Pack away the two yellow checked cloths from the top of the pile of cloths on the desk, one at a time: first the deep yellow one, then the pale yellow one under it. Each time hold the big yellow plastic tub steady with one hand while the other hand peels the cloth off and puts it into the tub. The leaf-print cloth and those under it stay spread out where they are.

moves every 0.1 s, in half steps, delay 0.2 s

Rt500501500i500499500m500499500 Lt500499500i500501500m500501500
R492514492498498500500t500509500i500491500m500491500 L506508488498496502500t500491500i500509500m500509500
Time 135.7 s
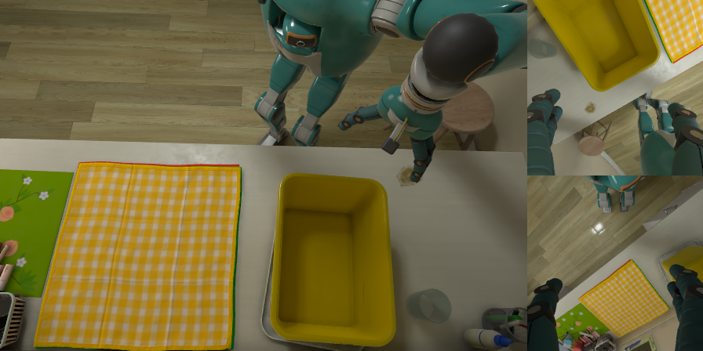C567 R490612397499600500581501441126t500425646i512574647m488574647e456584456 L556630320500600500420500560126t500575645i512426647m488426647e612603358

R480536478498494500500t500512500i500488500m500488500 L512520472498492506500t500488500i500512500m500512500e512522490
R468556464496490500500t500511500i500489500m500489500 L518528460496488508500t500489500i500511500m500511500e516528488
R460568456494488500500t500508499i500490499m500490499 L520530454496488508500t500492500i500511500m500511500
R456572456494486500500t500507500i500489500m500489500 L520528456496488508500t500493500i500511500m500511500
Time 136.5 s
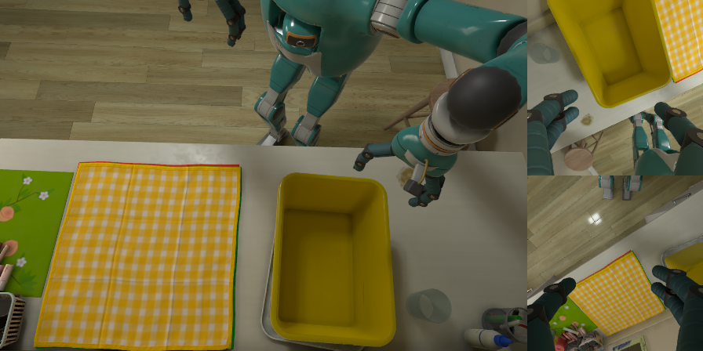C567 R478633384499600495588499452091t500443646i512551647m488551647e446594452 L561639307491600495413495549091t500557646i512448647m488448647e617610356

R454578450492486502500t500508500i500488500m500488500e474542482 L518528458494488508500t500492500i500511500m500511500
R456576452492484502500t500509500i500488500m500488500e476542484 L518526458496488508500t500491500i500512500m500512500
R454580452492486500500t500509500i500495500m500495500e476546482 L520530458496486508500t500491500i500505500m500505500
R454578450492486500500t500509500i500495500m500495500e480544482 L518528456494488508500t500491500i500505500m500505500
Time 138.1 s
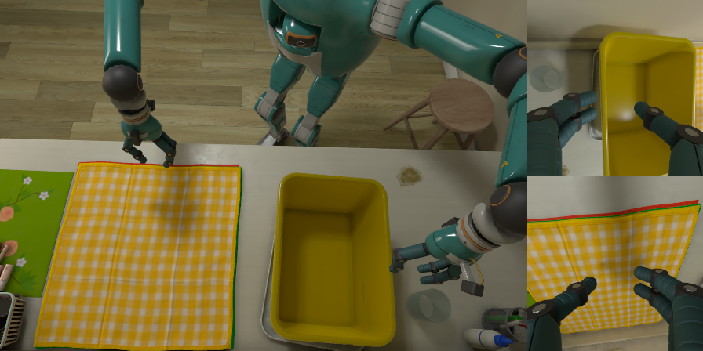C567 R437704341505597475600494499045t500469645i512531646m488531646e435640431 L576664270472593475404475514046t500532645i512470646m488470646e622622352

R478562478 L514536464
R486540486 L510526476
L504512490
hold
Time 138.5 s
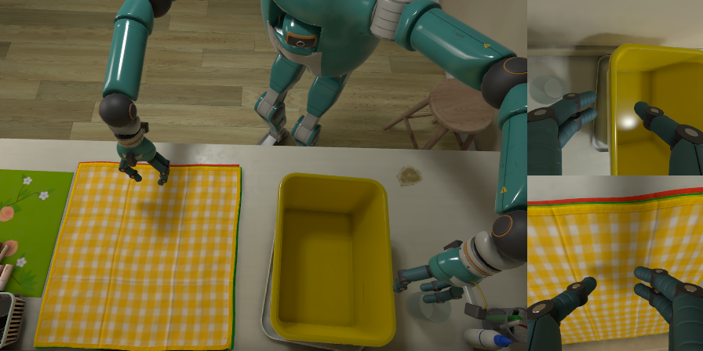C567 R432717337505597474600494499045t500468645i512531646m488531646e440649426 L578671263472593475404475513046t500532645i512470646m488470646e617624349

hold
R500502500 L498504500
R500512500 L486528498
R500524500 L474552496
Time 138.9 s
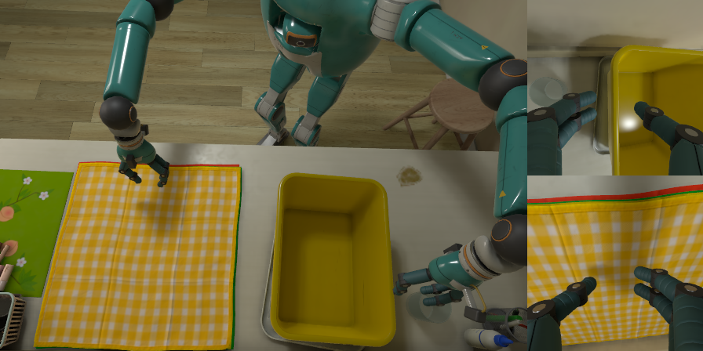C567 R432717336505596474600494499045t500468645i512531646m488531646e441651425 L578671262472593475404475514046t500532645i512470646m488470646e616624349

R500530500 L476566494
R500530500 L484568492t500497500i500502500m500503500
R500526502 L490558494m500502500
R500526502 L494542498i500503500m500503500
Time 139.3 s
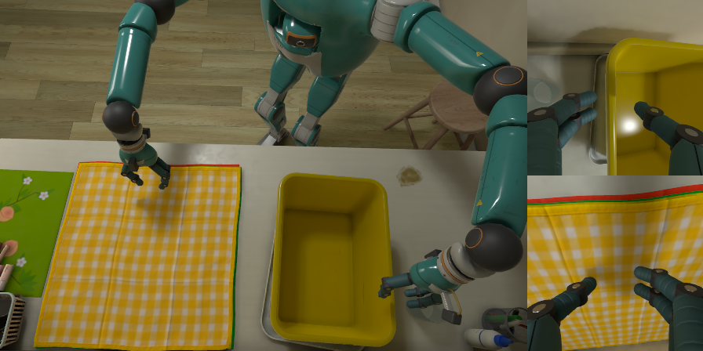C567 R432722336505596474600494499045t500468645i512531646m488531646e441653424 L574683261472593475404475513046t500532645i512470646m488470646e615627347

R500526502 L498522500t500495500i500505500m500505500
R500524500
R500522500 Lt500495500i500505500m500505500
R500524502 Lt500495500i500505500m500505500
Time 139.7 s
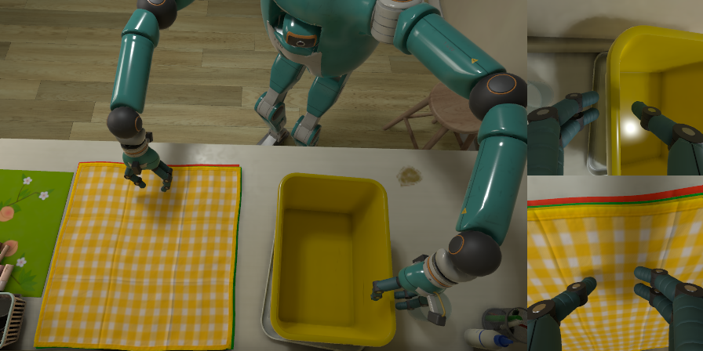C567 R432728337505596474600494499045t500468645i512531646m488531646e441657424 L573690261472593475404475513037t500528645i512473646m488474646e614630346

R500522502 Lt500495500i500505500m500505500
R500520500 Lt500495500i500505500m500505500
R500520500 Lt500496500i500505500m500505500
R502520500 Lt500496500i500505500m500505500
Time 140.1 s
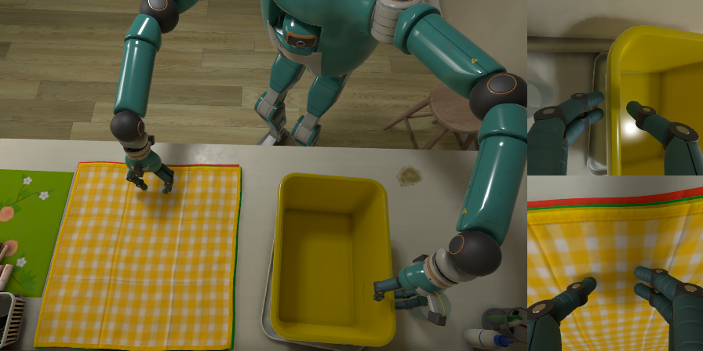C567 R432733337505596474600494499045t500468645i512531646m488531646e442660424 L573690261472593475404475513026t500522645i512479646m488479646e615630346

R500516500 Lt500496500i500505500m500505500
R498514500 Lt500496500i500505500m500505500
R500512500 Lt500496500i500505500m500505500
R500510500 Lt500496500i500499500m500505500
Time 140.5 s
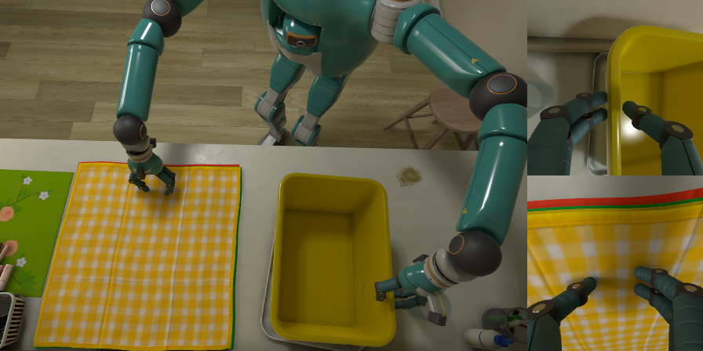C567 R432737337505596474600494499045t500469645i512531646m488531646e443662424 L573690261472593475404475513016t500517645i512484647m488485646e615630346

Rt500499501 Lt500496500m500505500
Ri500500501 Lt500501500m500505500
R502510502t500498501 Lm500505500
Lm500503500
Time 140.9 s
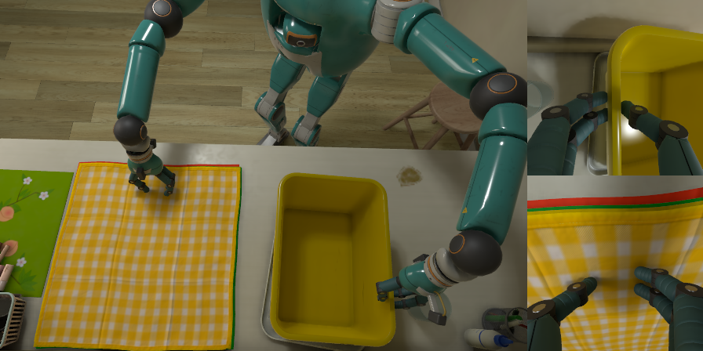C567 R432737337505596474600495499045t500469645i512531646m488531646e444663423 L573690261472593475404475513010t500513646i512483647m488490647e615630346

Lt500495499i500504499m500502499
Rt500498501 Lt500491497i500506498m500504497
Lt500493498i500504499m500502498
Rt500497501 L498498498i500504498m500503498
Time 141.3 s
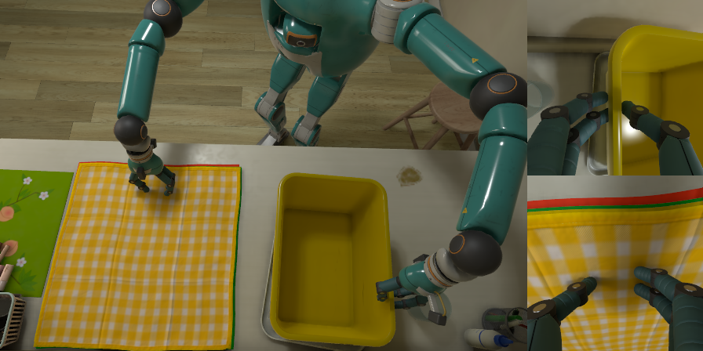C567 R432737337505596474600495499045t500469645i512531647m488531646e443663423 L573690261472593475404475513008t500514645i512484647m488493647e615630346

R500512500 L498498496t500495498i500505498m500504498
Lt500494498i500506498m500506498
L498500498
Li500506498m500505498
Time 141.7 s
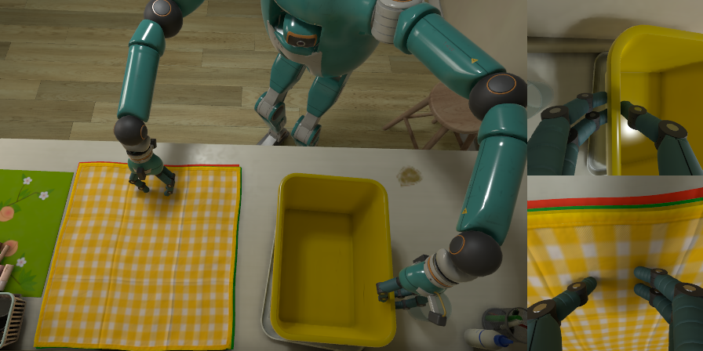C567 R432737337505596474600495499045t500469646i512531647m488531646e444663423 L573690261472593475404475513006t500512645i512485646m488493646e614630346

Lt500493497i500507498m500505498
R500510502500500502500t500497500
R502506502500500504500e494490500 Lm500506498
R500506502500502504500t500497500 Lt500493497
R500506502500502504500 Li500508497
Lt500492497
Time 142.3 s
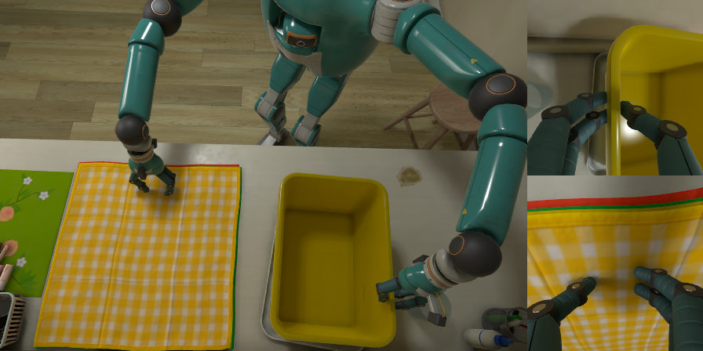C567 R432737337503596474600496499046t500467645i512530646m488531646e443662424 L573690261472593475404475513005t500512645i512485646m488493646e614630346

Rt500501500
Ri500502500
R498506500502498500500t500505500i500495500m500496500 Lm500506497
R498504500502498496500t500505500 Li500509497
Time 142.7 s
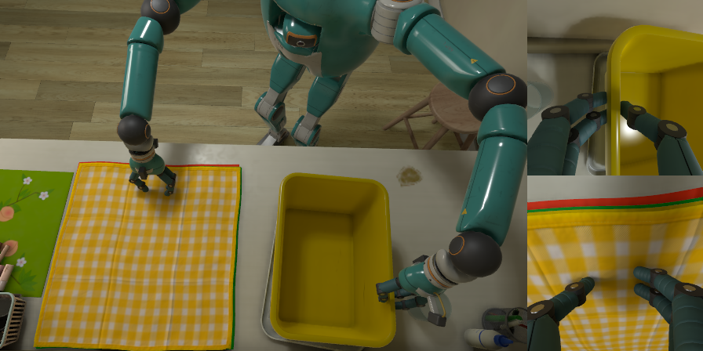C567 R432737337502596473600498498047t500466646i512530646m488531646e442661424 L573690261472593475404475513005t500511645i512485646m488493646e614630346

Rt500505500i500496500m500496500 Lt500492496
R498502502500500498500t500505500i500495500m500496500 Lt500491496
Rt500505500i500495500m500496500
R498502500500500498500t500505500m500496500
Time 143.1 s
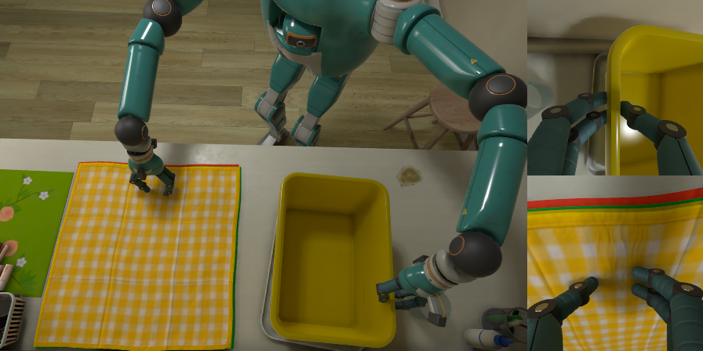C567 R432737337504597474600496499039t500471646i512528646m488527646e443662423 L573690261472593475404475513005t500511645i512485646m488493646e614630346

Rt500505500i500495500m500496500
R500500500500498498500t500505500i500495500m500496500
R500500500500498498500t500505500i500495500m500496501
R500500500500500496500t500505500i500495500m500496501
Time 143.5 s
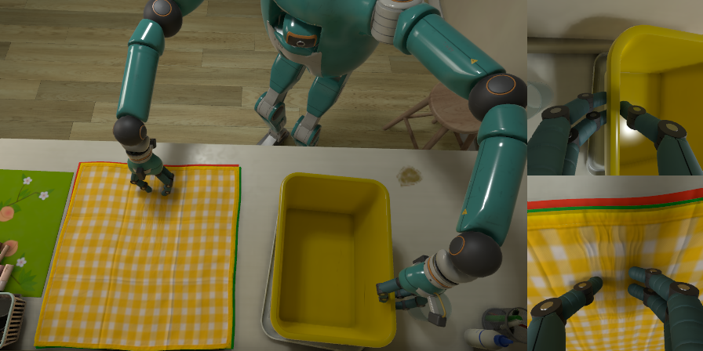C567 R432737337505596474600494499029t500477646i512524647m488523646e444662423 L573690261472593475404475513004t500511644i512485646m488493646e614630346

Rt500506500i500495500m500496500
Rt500506500i500495500m500494500
R500498500t500506500i500495500m500494500
Rt500506500i500495500m500495500
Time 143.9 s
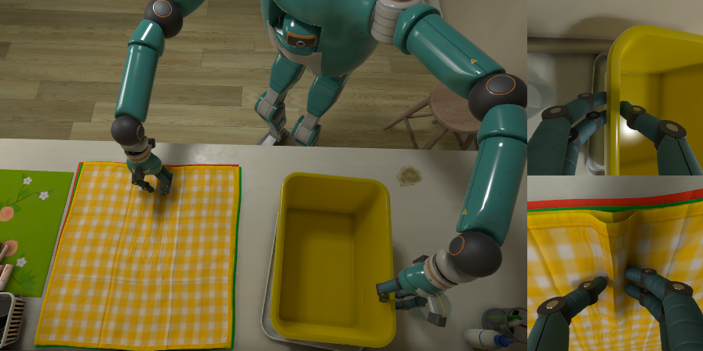C567 R432737337508596474600492499019t500482646i512519647m488518647e444663423 L573690261472593475404475513004t500511644i512485646m488493646e614630346

R498498500t500506500i500494500m500494500
R500498500t500506500i500494500m500494500
Rt500506500i500494500m500494500
R500498500t500506500i500494500m500494500
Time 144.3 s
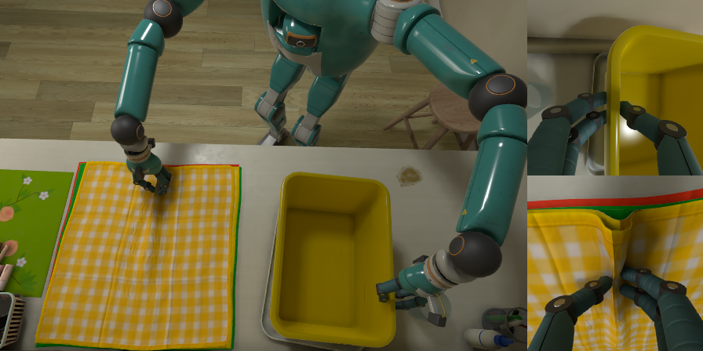C567 R432736337507596474600492499006t500489646i512513647m488512647e444662423 L573690261472593475404475513004t500511644i512485646m488493646e614630346

Rt500506499i500494499m500494499
Rt500507499i500493499m500493499
Rt500503499i500492499m500492499
Rm500497499
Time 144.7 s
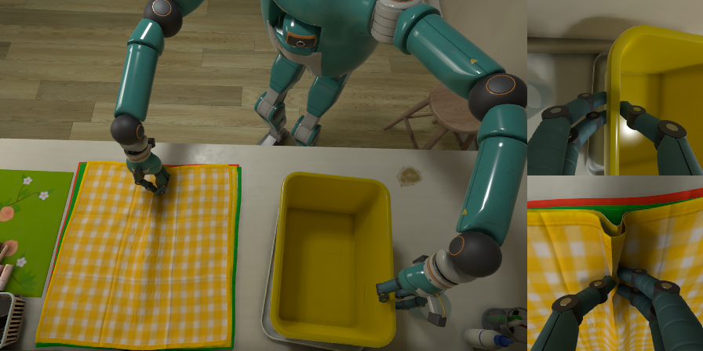C567 R432736337507596474600492499000t500493647i512510648m488508648e444662423 L573690261472593475404475513004t500511644i512485646m488493646e614630346

Rt500511495i500491496m500491496
Rt500524488i500483491m500483491
Rt500533480i500476486m500475486
Rt500535477i500473484m500473484
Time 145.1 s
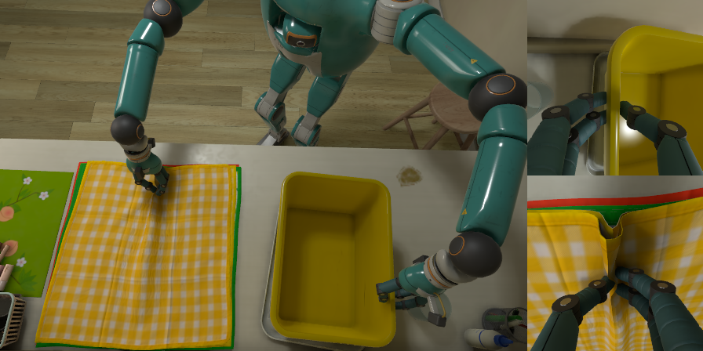C567 R432736337507596474600492499000t500492647i512508648m488507648e444662423 L573690261472593475404475513004t500511644i512485646m488493646e614630346

hold
Ri500474485
Rm500474485
Rt500532479i500475486 Lt500492497i500510496m500506498
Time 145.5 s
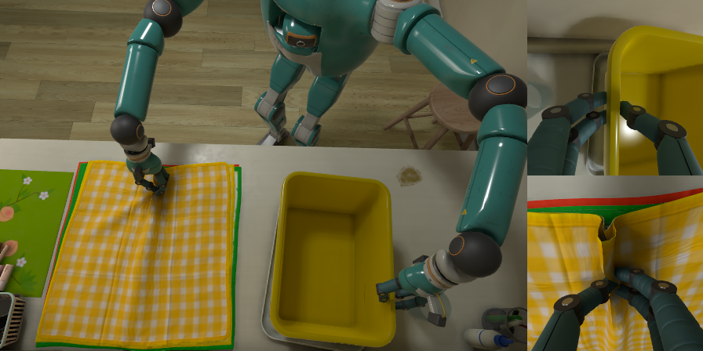C567 R432736337507596474600492499000t500494647i512507648m488506648e444662423 L573690261472593475404475513004t500511644i512485646m488493646e614630346

R500504502t500520486i500485491m500485491
R500508502500498498500t500496496i500505497m500506497
Rt500479499i500519499m500520499
R500504500t500475500i500522500m500524500
Rt500478501i500521501
Rt500486500i500513500m500509500
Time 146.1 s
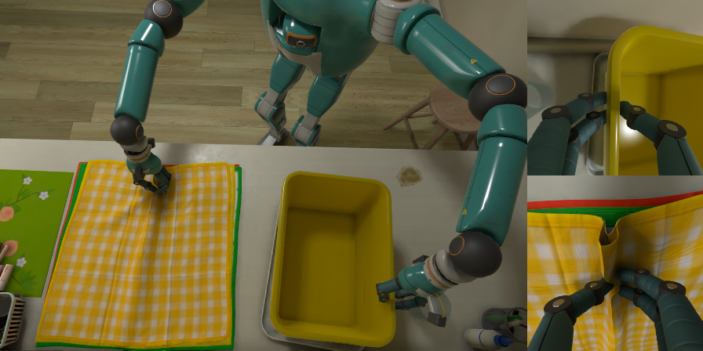C567 R432737337508596474600491500013t500485645i512515646m488515646e444663423 L573690261472593475404475513004t500511644i512485646m488493646e614630346

R500502500500502502500t500491500i500503500m500502500
R500502500500502504500t500494501i500499501
Rt500504500i500495500m500496500
R498500500500500502500t500517496i500488497m500489497
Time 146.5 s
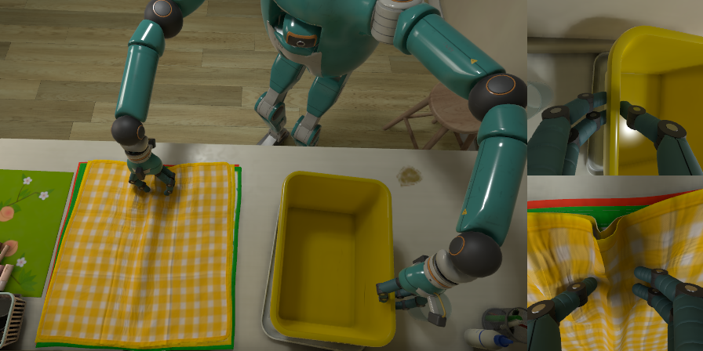C567 R432737337507596474600492499044t500469644i512531646m488529646e444663423 L573690261472593475404475513004t500511644i512485646m488493646e614630346

R498500500500500502500t500527492i500481495m500482495
R502500500500500502500m500484496
Rt500509498i500492499m500491499
R500498500500500502500t500499503i500499501m500498501
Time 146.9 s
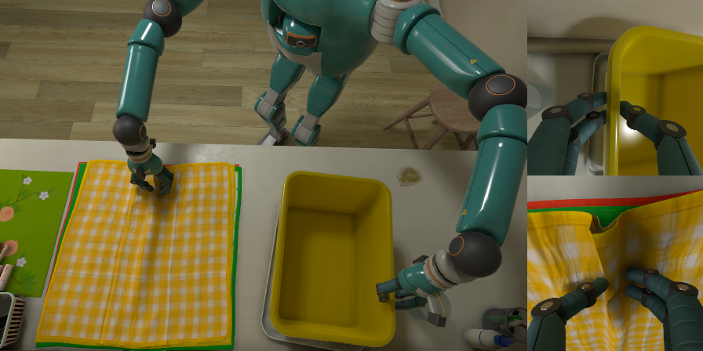C567 R432737337505596474600494499012t500487640i512517643m488516643e443662423 L573690261472593475404475513004t500511644i512485646m488493646e614630346

Rt500494505i500502502m500502502
Rt500484506i500510504m500512504
Rt500481504i500515503m500517503
hold
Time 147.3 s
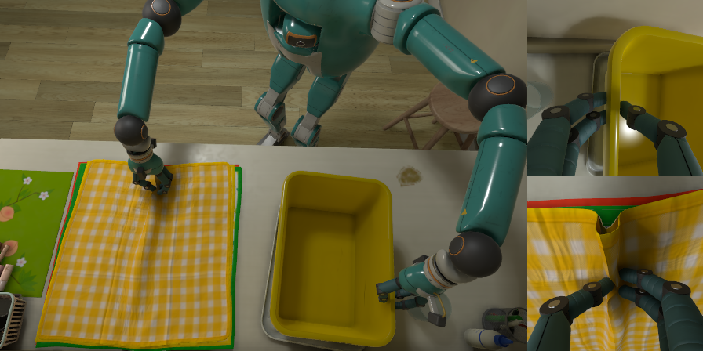C567 R432737337504597474600495499007t500489642i512514644m488512644e443662423 L573690261472593475404475513004t500511644i512485646m488493646e614630346

hold
Ri500505500
Ri500504500
hold
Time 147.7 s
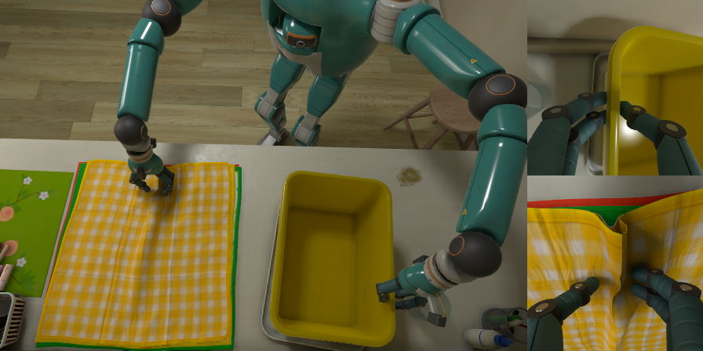C567 R432737337504597474600495499038t500472645i512527647m488528646e443662423 L573690261472593475404475513004t500511644i512485646m488493646e614630346

Ri500501500
Ri500499500
hold
Lt500493497i500509496m500505498
R500494500i500499500 Lt500495498i500508497m500504499
R500488500500502502500 Li500507497m500503499
R500482500 Lt500496499
R500484500
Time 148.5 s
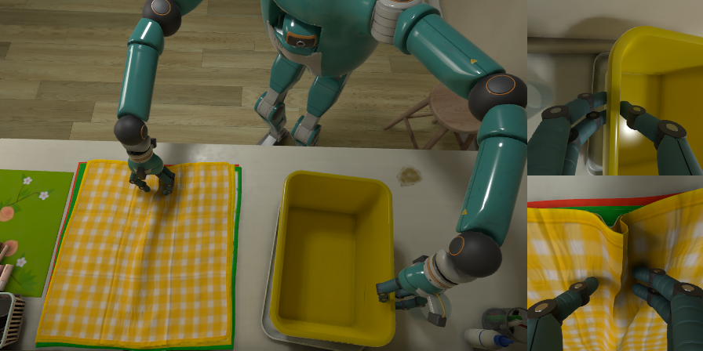C567 R432736337504597474600495499040t500471645i512528646m488528646e443662423 L573690261472593475404475513004t500511644i512486646m488493646e614630346

R500490500 Lt500497499m500503499
Li500506498m500502499
hold
hold
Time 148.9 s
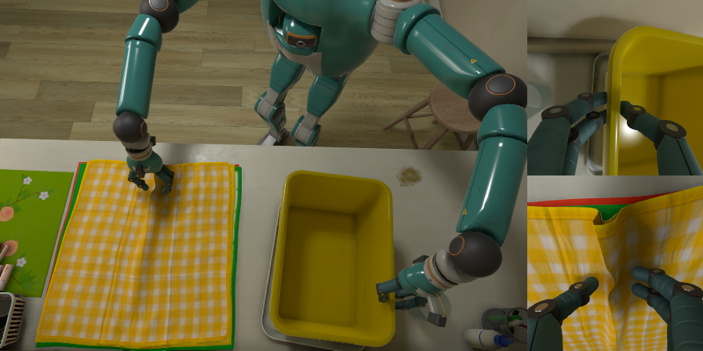C567 R432733337503597474600496498040t500471645i512528646m488528646e442659424 L573690261472593475404475513005t500511645i512485646m488493646e614630346

hold
hold
L500498502
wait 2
R500498500
R498496500t500504500i500495500m500495500
R494494500
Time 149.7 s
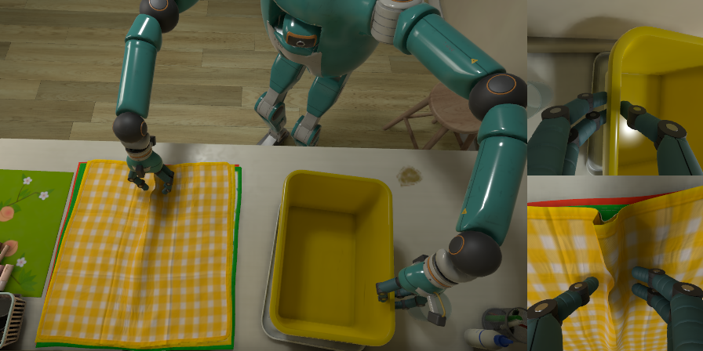C567 R432733337503597474600496498040t500471645i512528646m488528646e442659424 L573690261472593475404475513005t500511645i512485646m488493646e614630346

Rt500504500i500495500
Rt500504500i500495500m500496500
Rt500504500i500495500m500496500
Rt500504500i500495500m500496500
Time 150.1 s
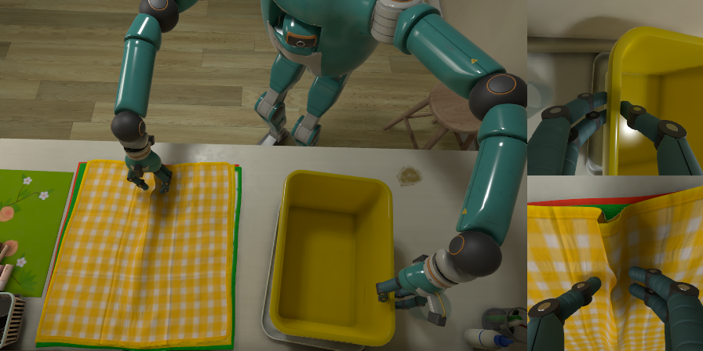C567 R431732337503597474600496498032t500475645i512524646m488524646e442659424 L573690261472593475404475513005t500511645i512485646m488493646e614630346

Rt500504500i500495500m500496500
Rt500504500i500495500m500496500
Rt500504500i500495500m500496500
Rt500504500i500495500m500496500
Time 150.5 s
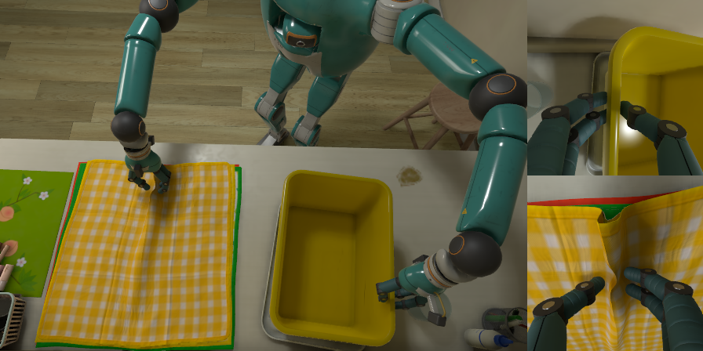C567 R431732337503597474600496498023t500479645i512518646m488520646e442659424 L573690261472593475404475513005t500511645i512485646m488493646e614630346

Rt500504500i500495500m500496500
Rt500504500i500495500m500496500
Rt500504500i500495500m500496500
Rt500504500i500495500m500496500
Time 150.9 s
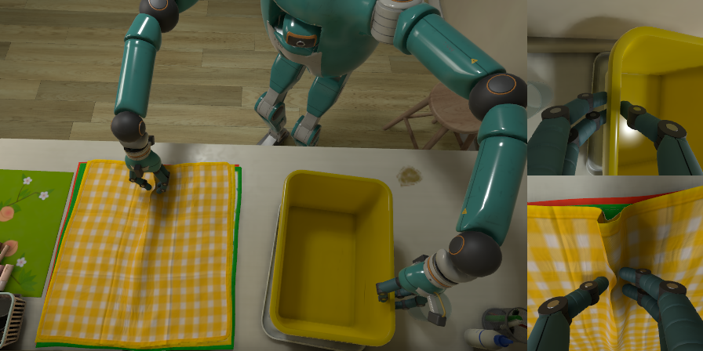C567 R431732337503597474600496498012t500485645i512512647m488515646e442659424 L573690261472593475404475513005t500511645i512485646m488493646e614630346

Rt500504500i500495500m500496500
Rt500504500i500495500m500495500
Rt500504500i500495500m500495500
Rt500504500i500495500m500495500
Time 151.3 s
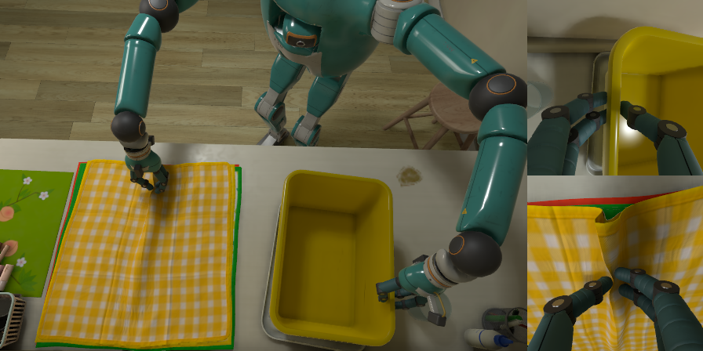C567 R431732337503597474600496498002t500489645i512506647m488510646e442659424 L573690261472593475404475513005t500511645i512485646m488493646e614630346

Rt500504500i500495500m500495500
Rt500505500m500495500
R500492500t500506500m500495500
R500486500t500507497i500492497m500496498
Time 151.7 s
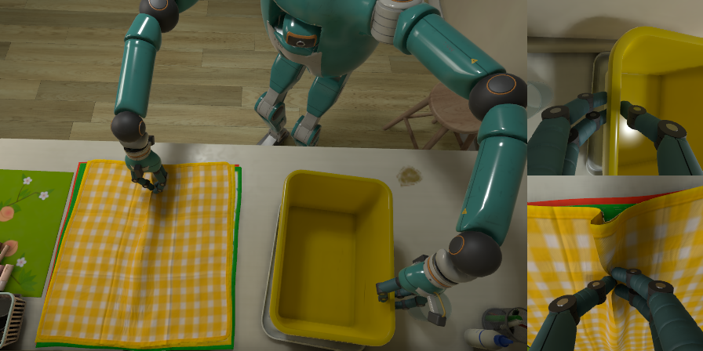C567 R431732337503597474600496498000t500492646i512504648m488506647e442659424 L573690261472593475404475513005t500511645i512485646m488493646e614630346

R498482500t500518490i500483491m500486493
R500482502t500528481i500475485m500477487
R500488502t500531479i500473484m500475486
R500496500
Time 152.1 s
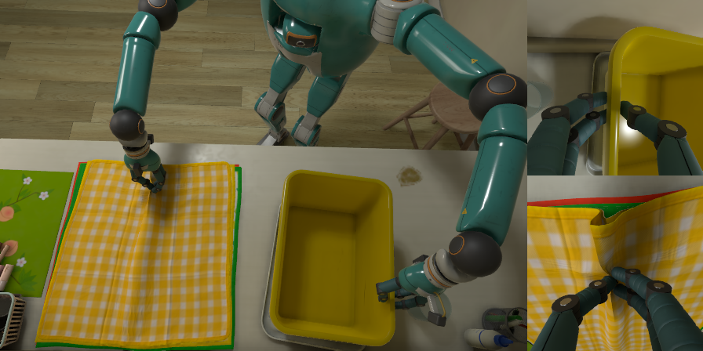C567 R431730337503597474600496498000t500493646i512504648m488504647e441658424 L573690261472593475404475513005t500511645i512485646m488493646e614630346

hold
hold
hold
hold
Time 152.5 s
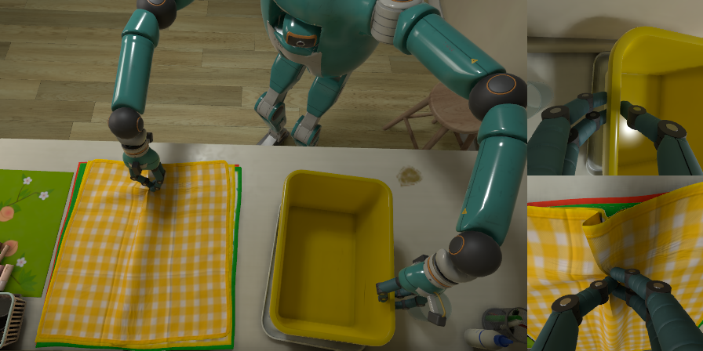C567 R431728337503597474600496498000t500494645i512502648m488502646e441657424 L573690261472593475404475513005t500511645i512485646m488493646e614630346

R500484500
R500470500
R500462500
R500466502
R500476502
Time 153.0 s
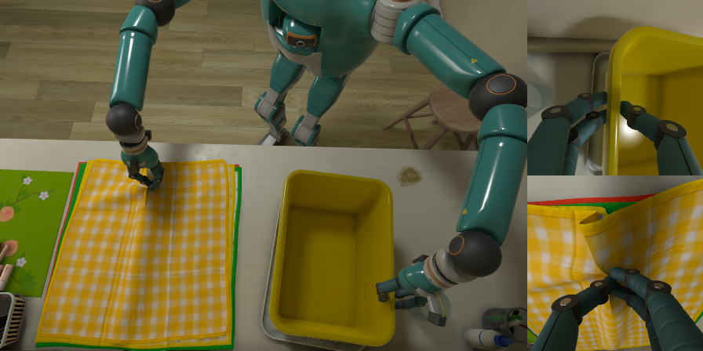C567 R431724337503597474600496498000t500494645i512502648m488502646e440655425 L573690261472593475404475513005t500511645i512485646m488493646e614630346

R500488500t500529481i500475485m500478487
R500502500t500518488i500486491m500488492e502496498
R500514498t500496497i500507497m500508498e504502500
R500522496498500500500t500480500i500519499m500521500e502510498 Le498492502
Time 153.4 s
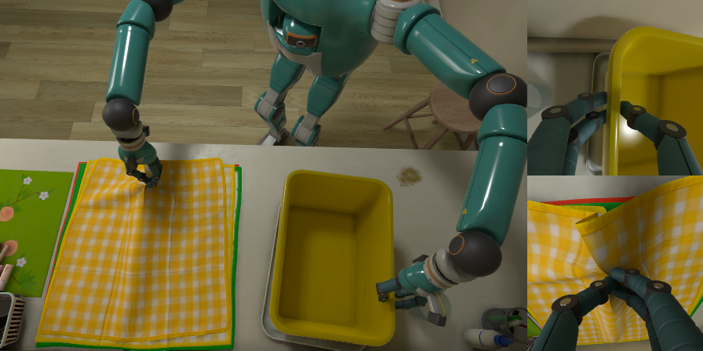C567 R431720337503597474600496498000t500494645i512502648m488502646e440652425 L573690261472593475404475513005t500511645i512485646m488493646e614630346

R498526494496500500500t500477501i500524500m500525501e502514502
R496522488490500502500t500480502i500521501
R496520482488500502500t500492501i500510501m500509501
R494518478486502502500i500503500m500502500
